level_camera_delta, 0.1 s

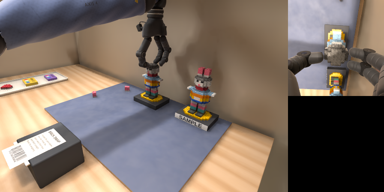R 40 180 669, 0 100 0, 68 0 74, 51, tips 0 -37 160, 15 36 162, -15 36 162. Base. Camera 356, 1 43 90, 100 -2 0

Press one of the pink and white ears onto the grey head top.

R499493501500500500499t500500499i500500500m500500500 B500500500
